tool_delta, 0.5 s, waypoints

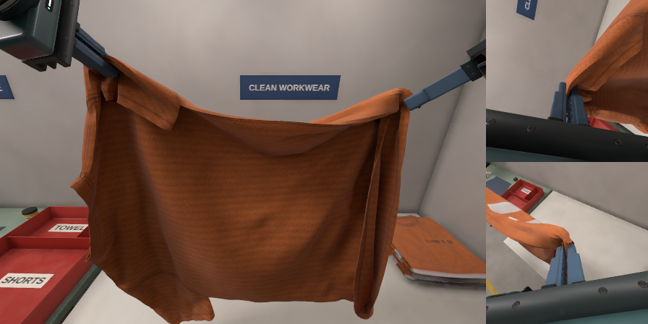R 277 37 356, -54 65 54, 71 0 71, 4. L -218 -15 378, 19 53 82, 3 84 -55, 4. Base. Head 3 22. Camera 1466, 0 37 93, 100 0 0

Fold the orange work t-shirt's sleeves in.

R540540513500500500498 L499452532500500499499 B500500500
